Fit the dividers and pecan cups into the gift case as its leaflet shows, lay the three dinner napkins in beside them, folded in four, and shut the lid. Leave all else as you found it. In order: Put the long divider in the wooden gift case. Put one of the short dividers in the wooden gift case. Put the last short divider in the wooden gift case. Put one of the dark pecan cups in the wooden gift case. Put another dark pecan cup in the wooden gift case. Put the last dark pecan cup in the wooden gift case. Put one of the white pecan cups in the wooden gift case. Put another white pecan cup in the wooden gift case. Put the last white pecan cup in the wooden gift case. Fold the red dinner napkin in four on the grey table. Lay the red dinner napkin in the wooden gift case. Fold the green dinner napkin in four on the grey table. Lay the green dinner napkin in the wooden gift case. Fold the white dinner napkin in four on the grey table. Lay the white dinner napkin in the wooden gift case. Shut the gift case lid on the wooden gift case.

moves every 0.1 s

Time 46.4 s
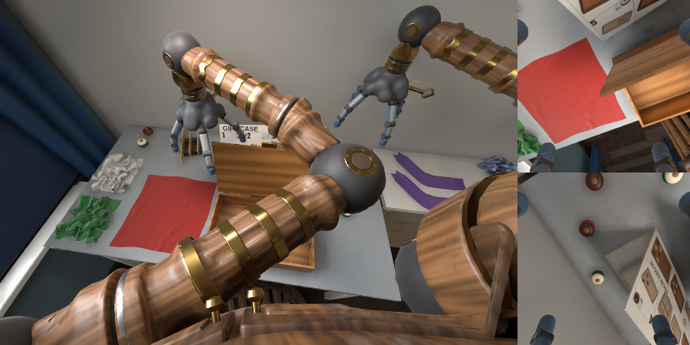C556 R592621389500600500402500481195t500390679i609500679m500609679r391500679e651563305 L455623363500600500598500519195t500610679i610500679m500390679r390500679e528564290

R499499499 L499499499
R499497499 L499498498
R499493498e500496502 L499494498e499494500
R499487498e500488501 L499488499e499488501
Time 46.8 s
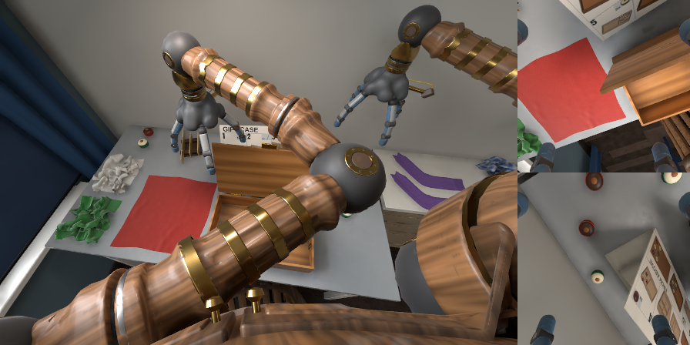C556 R592621389500600500402500481195t500390679i609500679m500609679r391500679e651564304 L455623363500600500598500519195t500610679i610500679m500390679r390500679e528565290

R499481498e499483501 L499482499e499484501
R499477498e499481502 L499478498e499480501
R499473499e499478502 L499473498e499476501
R499471499e499477502 L499471498e499476501
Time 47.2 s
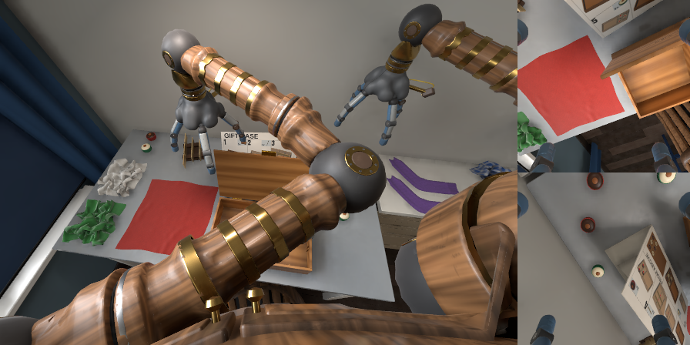C556 R592620389500600500402500481195t500390679i609500679m500609679r391500679e651562305 L455622363500600500598500519195t500610679i610500679m500390679r390500679e528564290

R499474499e499478502 L499475499e499478501
R499477499e499479502 L499477499e499479501
R499478499e499480501 L499478499e499479501
R499476498e499479501 L499477499e499478501
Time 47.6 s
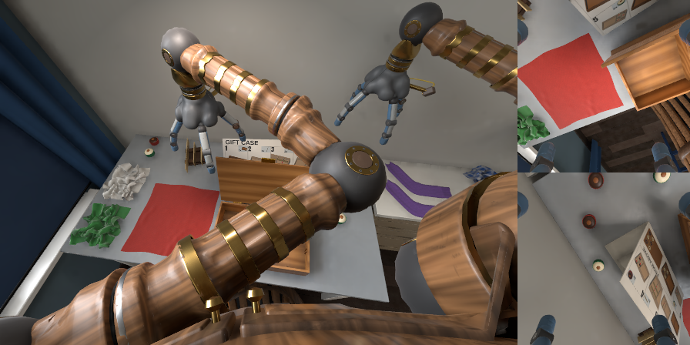C556 R592619389500600500402500481195t500390679i609500679m500609679r391500679e651563305 L455621363500600500598500519195t500610679i610500679m500390679r390500679e528565290

R499476498e499479501 L499478498e499479501
R499476498e499479501 L499477498e499479501
R499477498e499479502 L499477498e499479501
R499477499e499479502 L499477499e499479501
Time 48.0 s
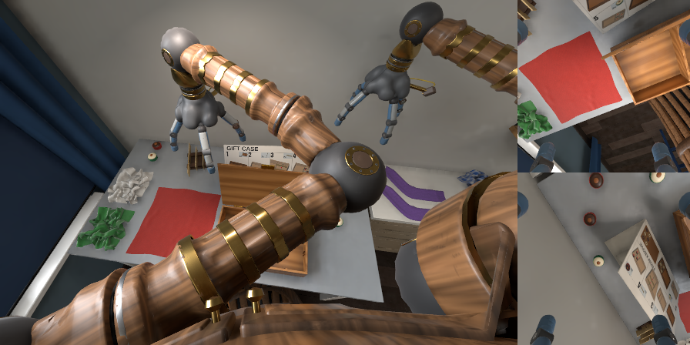C556 R592619389500600500402500481195t500390679i609500679m500609679r391500679e651563305 L455621363500600500598500519195t500610679i610500679m500390679r390500679e528565290

R499477499e499480502 L499478499e499479501
R499477498e499480501 L499478499e499478501
R499478498e499480501 L499478498e499479501
R499481498e499481501 L499481498e499480500
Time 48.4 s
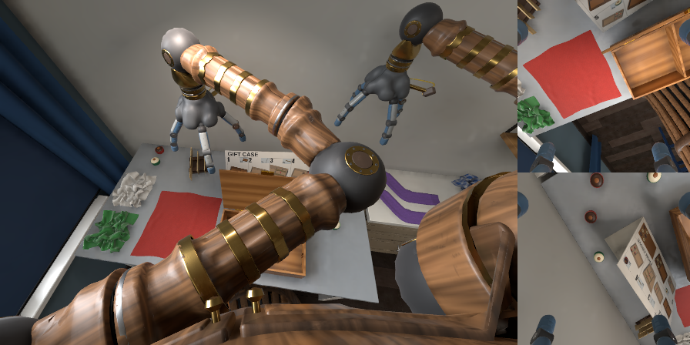C556 R592620389500600500402500481195t500390679i609500679m500609679r391500679e651563304 L455622363500600500598500519195t500610679i610500679m500390679r390500679e528565290

R499486498e499485502 L499487498e500486500
R499492499e499493502 L499493498e499493501
R499497499
hold
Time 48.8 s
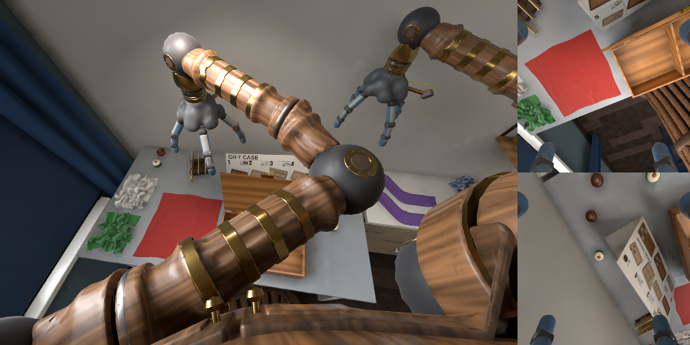C556 R592621389500600500402500481195t500390679i609500679m500609679r391500679e651563304 L455624363500600500598500519195t500610679i610500679m500390679r390500679e528565290

hold
hold
hold
B500503497
B500513488
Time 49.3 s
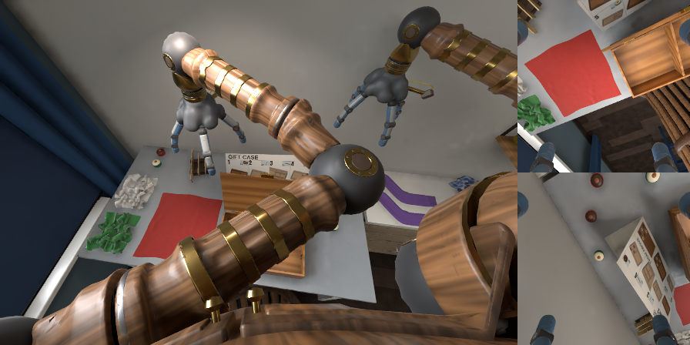C556 R592621389500600500402500481195t500390679i609500679m500609679r391500679e650563304 L455623363500600500598500519195t500610679i610500679m500390679r390500679e527564290

B501528475
L495499497 B502541463
B503550455
B503556450
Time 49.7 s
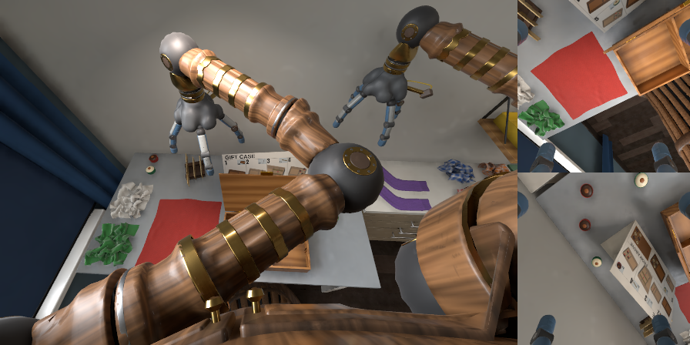C556 R590621389500600500402500481195t500390679i609500679m500609679r391500679e649563304 L453623363500600500598500519195t500610679i610500679m500390679r390500679e526564290

B503559447
B504557448
B504550453
B503541461
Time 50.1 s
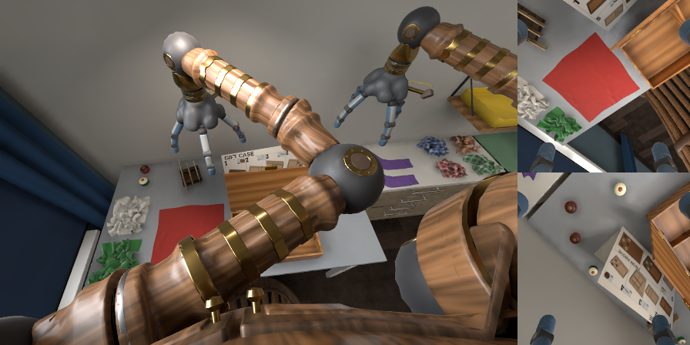C556 R592621390500600500402500481195t500390679i609500679m500609679r391500679e652563306 L456623364500600500598500519195t500610679i610500679m500390679r390500679e529565291

B501529472
B500516485
hold
hold
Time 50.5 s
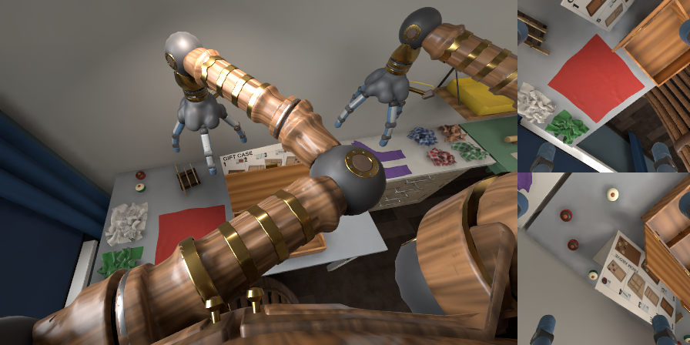C556 R593621390500600500402500481195t500390679i609500679m500609679r391500679e652564304 L456623364500600500598500519195t500610679i610500679m500390679r390500679e529565290

hold
hold
hold
hold
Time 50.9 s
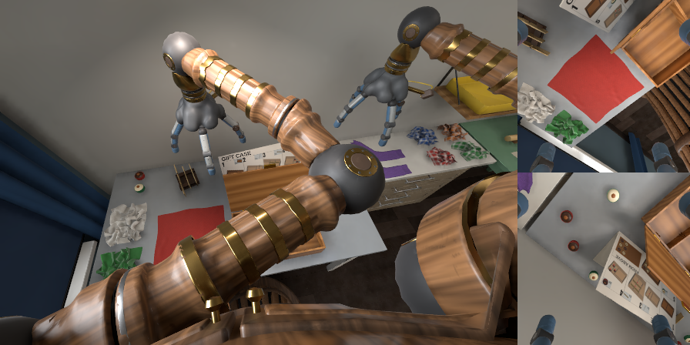C556 R592621389500600500402500481195t500390679i609500679m500609679r391500679e650563304 L455623363500600500598500519195t500610679i610500679m500390679r390500679e527564290

hold
hold
hold
hold
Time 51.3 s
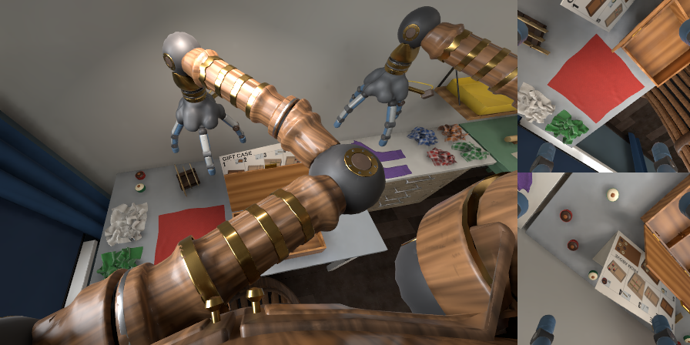C556 R592621389500600500402500481195t500390679i609500679m500609679r391500679e651563304 L455623363500600500598500519195t500610679i610500679m500390679r390500679e528564290

hold
L497499499
R497498498 L495498500501500501500
L495497501
